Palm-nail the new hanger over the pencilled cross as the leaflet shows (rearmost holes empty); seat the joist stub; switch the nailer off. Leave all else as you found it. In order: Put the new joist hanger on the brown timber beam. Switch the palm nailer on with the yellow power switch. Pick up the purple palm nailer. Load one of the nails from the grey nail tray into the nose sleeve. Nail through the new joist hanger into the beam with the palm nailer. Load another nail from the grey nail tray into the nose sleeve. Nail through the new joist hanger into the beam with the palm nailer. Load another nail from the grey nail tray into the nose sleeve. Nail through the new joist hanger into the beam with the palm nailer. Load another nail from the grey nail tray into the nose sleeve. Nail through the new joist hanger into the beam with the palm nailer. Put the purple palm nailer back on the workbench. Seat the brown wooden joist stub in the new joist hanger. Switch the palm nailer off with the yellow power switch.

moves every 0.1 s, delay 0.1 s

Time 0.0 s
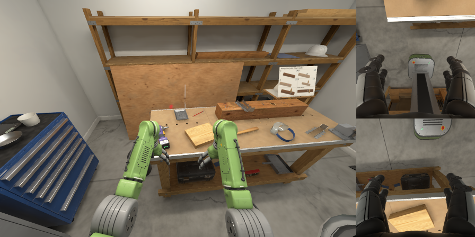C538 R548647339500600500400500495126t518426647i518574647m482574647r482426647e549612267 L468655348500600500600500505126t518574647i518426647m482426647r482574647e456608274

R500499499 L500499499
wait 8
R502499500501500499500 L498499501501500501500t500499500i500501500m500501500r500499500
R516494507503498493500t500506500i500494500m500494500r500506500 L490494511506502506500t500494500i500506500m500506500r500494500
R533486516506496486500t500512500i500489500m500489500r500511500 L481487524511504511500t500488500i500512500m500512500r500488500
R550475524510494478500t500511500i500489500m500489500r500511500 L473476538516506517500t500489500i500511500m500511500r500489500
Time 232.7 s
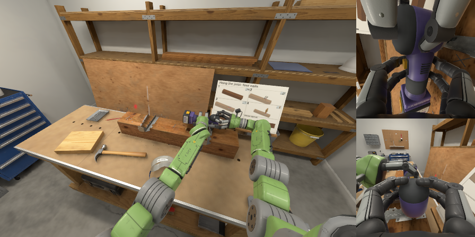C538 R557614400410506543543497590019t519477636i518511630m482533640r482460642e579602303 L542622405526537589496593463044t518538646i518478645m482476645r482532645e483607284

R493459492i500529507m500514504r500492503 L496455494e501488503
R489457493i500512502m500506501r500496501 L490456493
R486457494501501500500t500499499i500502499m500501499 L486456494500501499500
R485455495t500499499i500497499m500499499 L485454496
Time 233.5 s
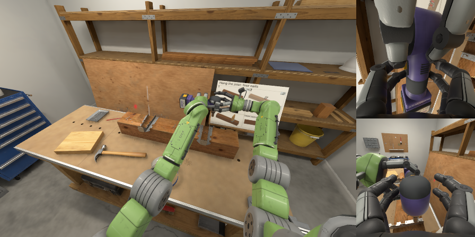C538 R550581397411507545544496590078t518453646i518547646m482547647r482453647e575597300 L536588403529536589498593463044t519538646i518478645m482476645r482532646e481597286

R491471495 L491469495
R493479495 L493477496
R496486496 L494483497
R503493494 L496491497500501500500
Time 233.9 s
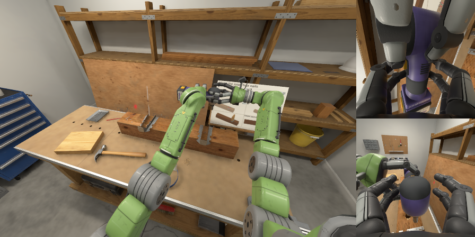C538 R546569396411506545545495589078t518453646i518547646m482547646r482453647e574593301 L532576402530536589498593463044t519538646i518478645m482476645r482532646e480591287

R511497490
R518498487
R522497485
R523497484
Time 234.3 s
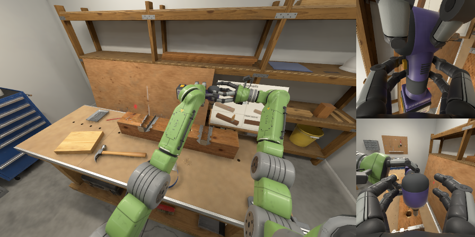C538 R550568394411506545545495589078t518453646i518547646m482547646r482453647e576593299 L532575402530536588497593463044t519538646i518478645m482476645r482532646e480590287

R519497485
R510498491
hold
R498499497
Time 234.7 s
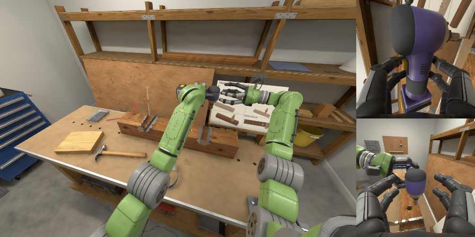C538 R559567389411506545545495589078t518453646i518547646m482547646r482453647e580592298 L532575402530536588497593463044t519538646i518478645m482476645r482532646e479590288

hold
L499496496 B500501500
R499498497 B503506503
B508517509
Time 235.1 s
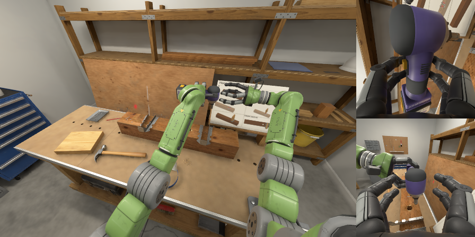C538 R559567389411506545545495589078t518453646i518547646m482547646r482453647e580592297 L532575402530536588497593463044t519538646i518478645m482476645r482532646e479590287

B514530515
B520541521
B524550526
B526555529
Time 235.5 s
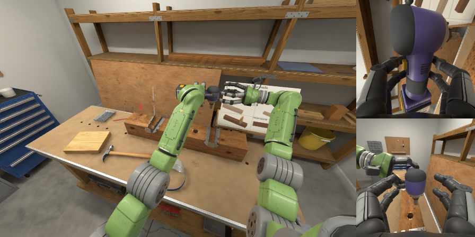C538 R557567390411505545545495589078t518453646i518547646m482547646r482453647e576592299 L530575403530536588497593463044t519538646i518478645m482476645r482532646e475591289

B526558529
B526557529
B525554527
B522547524
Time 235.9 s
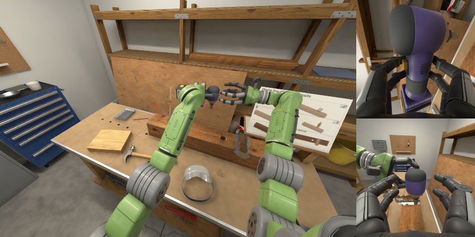C539 R559567389411507545545495589078t518453646i518547646m482547646r482453647e581592296 L532575402531536588498593463044t519538646i518478645m482476645r482532646e481590286

B518538520
B513527515
B507515508
B504507504
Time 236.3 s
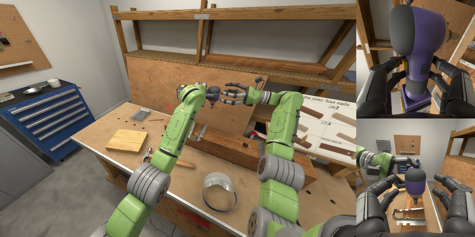C538 R560567389411506545545495589078t518453646i518547646m482547646r482453647e581592298 L533575402531536588498593463044t519538646i518478645m482476645r482532646e480590287

B508510506
B516519512
B524530519
B531539525
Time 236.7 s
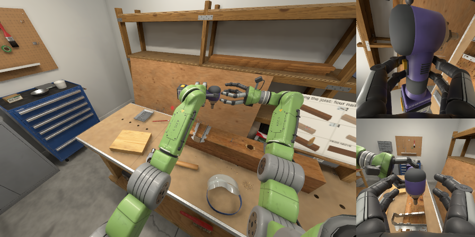C538 R559567390411505545545495589078t518453646i518547646m482547646r482453647e577592300 L532574402530535588497593464044t519538646i518478645m482476645r482532646e476590290

B536547530
B539551532
B539551532
B538548530
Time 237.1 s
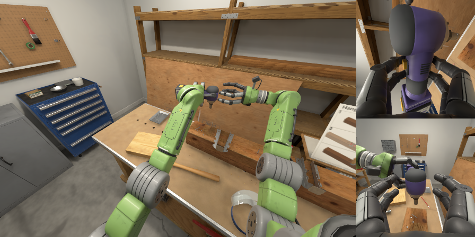C539 R558567390411507545545495589078t518453646i518547646m482547646r482453647e580592297 L531576403530536588498593463044t519538646i518478645m482476645r482532646e479590287

B534542527
B528536523
B521527518
B514517511
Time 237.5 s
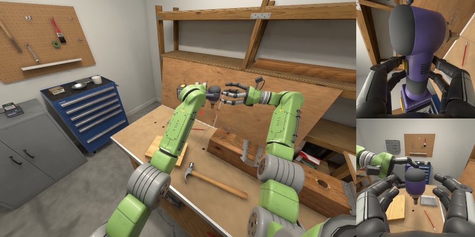C538 R560567389411506545545495589078t518453646i518547646m482547646r482453647e581592296 L533575402531536588498593463044t519538646i518478645m482476645r482532646e481590286

B507508505
B507506504
B514511509
B524520515
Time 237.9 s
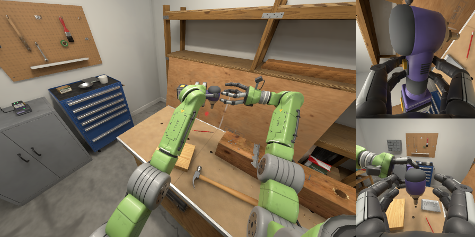C538 R560567389411506545545495589078t518453646i518547646m482547646r482453647e581592297 L532575402531536588497593463044t519538646i518478645m482476645r482532646e480590287

L490500505 B533528520
B540535525
B545539528
B546541529
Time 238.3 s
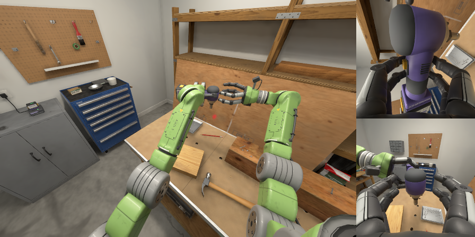C538 R557567391411506545545495589078t518453646i518547646m482547646r482453647e577592300 L530575403530536588497593463044t519538646i518478645m482476645r482532646e476590290

B546541528
B543538527
B539534524
Li501533484m501535483r501455480 B533528521
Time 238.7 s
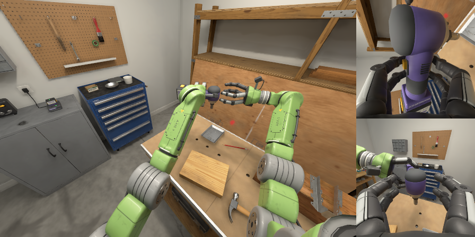C539 R560567389411506545545495589078t518453646i518547646m482547646r482453647e581592296 L532575402531536588498593463044t519538646i518478645m482476645r482532646e481590286

B525522516
Li501533484m501535483r501455480 B516514510
Li501533484m501535483r501455480 B508506505
Li501532484m501535483r501455480 B507504504
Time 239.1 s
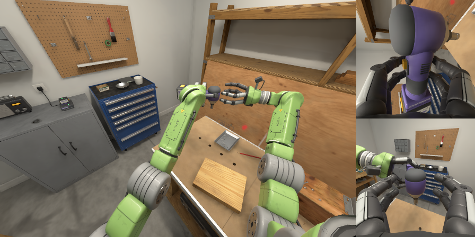C539 R560567389411506545545495589078t518453646i518547646m482547646r482453647e581592296 L532575402531536588498593463044t519538646i518478645m482476645r482532646e480590286

Li501532484m501534483r501455480 B513508508
Li501532484m501534483r501455480 B523514513
Li501532485m501534484r501455481 B532520518
Li501532485m501534484r501455481 B539525523
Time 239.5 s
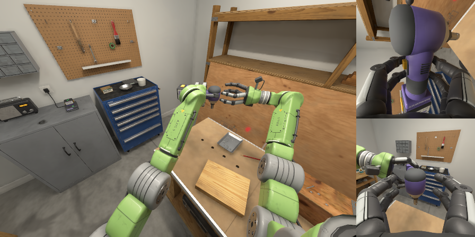C538 R559566390411505545545494589078t518453646i518547646m482547646r482453647e577593301 L532573403530535589497593464044t519538646i518478645m482476645r482532646e477591291

Li501532484m501535483r501455480 B544529526
Li501532484m501535483r501455480 B547530528
Li501532484m501534483r501455480 B548531528
Li501532485m501534484r501455481 B546529527
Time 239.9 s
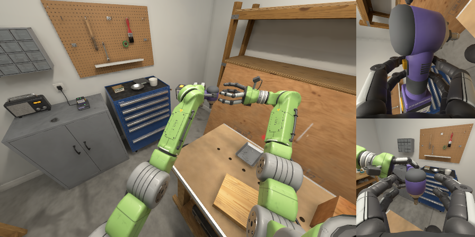C539 R558568390411507545545495589078t518453646i518547646m482547646r482453647e580592297 L531576403530536588498593463044t519538646i518478645m482476645r482532646e480590286

Li501532485m501534484r501455481 B542527525
Li501532484m501535483r501455480 B537524522
Li501532484m501535483r501455480 B531520518
Li501532484m501534483r501455480 B523514514
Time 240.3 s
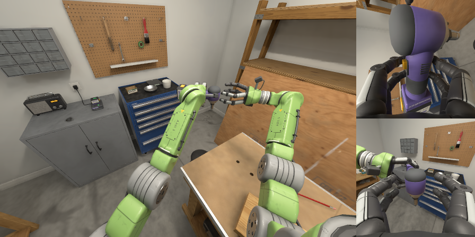C538 R559567389411506545545495589078t518453646i518547646m482547646r482453647e580592297 L532575402530536588497593463044t519538646i518478645m482476645r482532646e480590287

Li501532485m501534484r501455481 B514508509
Li501532485m501535484r501455481
Li501532484m501535483r501455480
Li501532484m501535483r501455480
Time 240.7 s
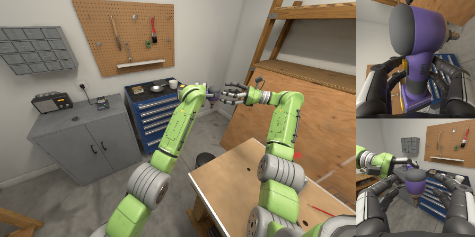C539 R560567388411507545545495589078t518453646i518547646m482547646r482453647e582592295 L532575401531536588498593463044t519538646i518478645m482476645r482532646e481590285

Li501532484m501534483r501455480
Li501532485m501534484r501455481
Lt499469492i501532485m501534484r501455481
Li501532485m501534484r501455481
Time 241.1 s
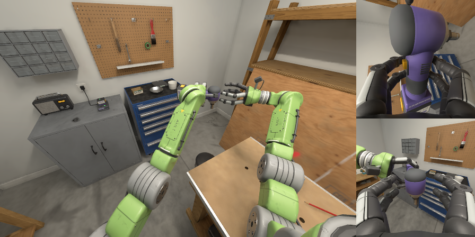C538 R559567390411506545545495589078t518453646i518547646m482547646r482453647e579592299 L532574403530536588497593463044t519538646i518478645m482476645r482532646e478590289

Li501532484m501535483r501455480
Li501532484m501535483r501455480
Li501532484m501535483r501455480
Rt500501500i500498500m500498500 Li501532484m501535483r501455480
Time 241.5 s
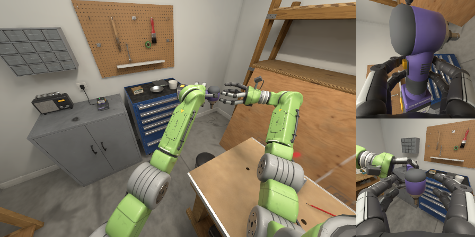C538 R559567389411506545545495589078t518453646i518547646m482547646r482453647e581592297 L532575402530536588497593463044t518538646i518478645m482476645r482532646e480590287

R502506499497501498500t500507495i500492494m500492494r500506496 L497497498i501532485m501535484r501455481
R507515502493503495500t500511490i500488487m500488488r500511490 Li501532485m501535484r501455481
R515523503490505492500t500512486i500487485m500487485r500512486 Li501532484m501535483r501455480
R520529502487507491500t500511489i500489490m500489490r500511488 Li501532484m501535483r501455480
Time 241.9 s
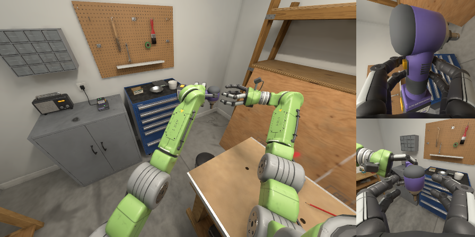C538 R561570390412511546546498589061t518461641i518538640m482538641r482460643e580592298 L532575403530536588497593463044t518538646i518478645m482476645r482532646e479590288

R524531500486508490500t500507494i500489496m500490495r500510493 Li501532484m501535483r501455480
R526531499485508490500i500490499m500490499r500510497 Li501532484m501535483r501455480
R527530497485508490500t500503500i500488500m500488500r500510499 Li501532484m501535483r501455480
R528530496485508490500t500505500i500489500m500488500r500512500 Li501532484m501535483r501455480
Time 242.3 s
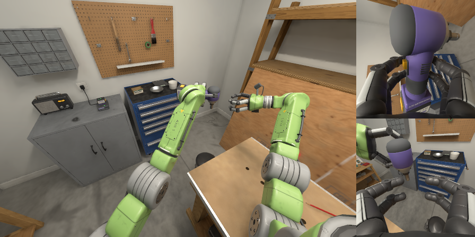C538 R572584392420532551556508583037t518472631i518524631m482525631r482473631e583590297 L532575402530536588497593463044t518538646i518478645m482476645r482532646e479590287

R529529494485509490500t500506500i500495500m500495500r500511500 Li501532484m501535483r501455480
R529528492485509490500t500509500i500496500m500496500r500505500 Li501532484m501535483r501455480
R530527489485509491500t500511500r500504500 Li501532484m501535483r501455480
R530526487485509491500t500502498i500493497m500493497r500506497 Li501532484m501535483r501455480
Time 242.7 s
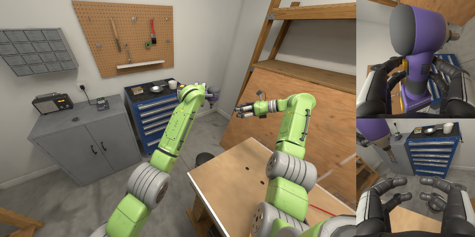C538 R585599391432553550567517572020t518479631i518515631m482515631r482485631e586588297 L532575403530536588497593463044t518538646i518478645m482476645r482532646e479590287

R530529485484510491500t500499500i500499500m500499500r500501500 Li501532484m501535483r501455480
R529529483484510492500t500503500 Li501532484m501535483r501455480
R528531480484509493500t500505498i500495497m500495497r500506497 Li501532485m501535484r501455481
R527531478485509493500t500502500i500501500m500501500r500499500 Li501532485m501535484r501455481
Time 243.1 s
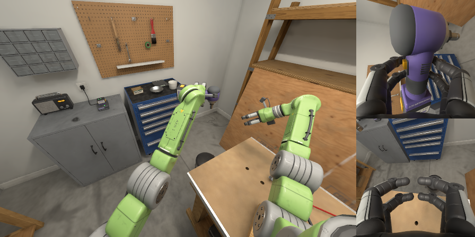C538 R599612385446571544578524557013t518483630i518512630m482512630r482488630e588587296 L532575402530536588497593463044t518538646i518478645m482476645r482532646e479590288

R527531476484509493500t500501501i500502501
R527529475484510493500
R527527473484510493500
R526527471484509493500e506506500 Le501496502
